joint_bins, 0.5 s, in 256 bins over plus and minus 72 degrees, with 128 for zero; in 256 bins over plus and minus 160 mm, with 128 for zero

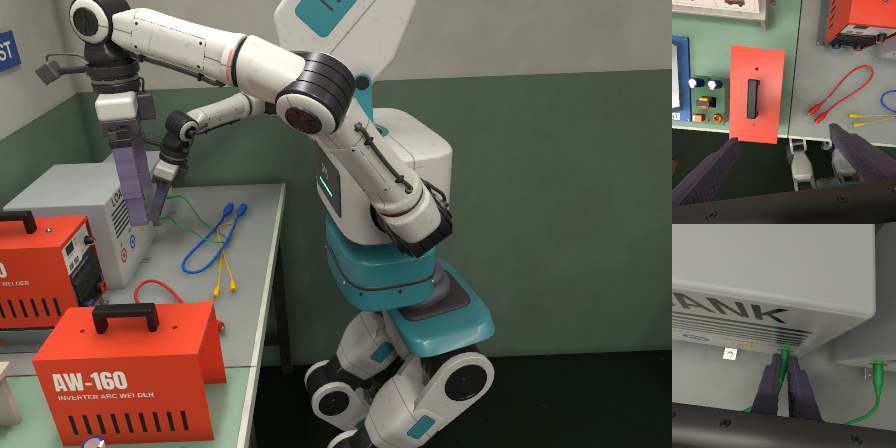R joints 110 70 -108 108 -103 73 53, 523 -388 861, 41 -10 -91, -23 -97 0, 11. L joints 147 16 -130 59 -36 105 -149, 477 175 1146, 0 0 -100, 0 -100 0, 128. Torso joints 239. Base. Camera 373 995 1484, -21 -86 -46, -97 25 -4

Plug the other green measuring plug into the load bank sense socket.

128 128 128 128 128 128 128 51 128 128 128 128 128 128 128 255 128 128 128 128
